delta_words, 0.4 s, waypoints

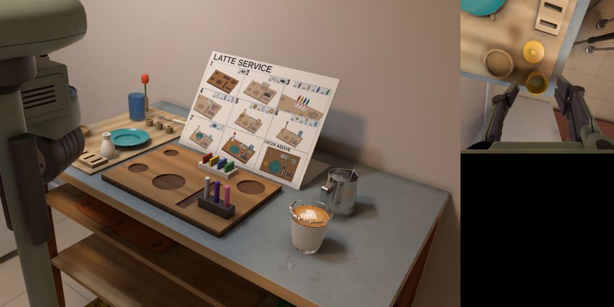R -502 453 1137, 1 100 0, -36 0 -93, 66. Base. Camera 546, 2 43 90, 100 -6 0

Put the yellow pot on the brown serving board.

R left 11 down 3 away 4 tipleft 1 B500500500
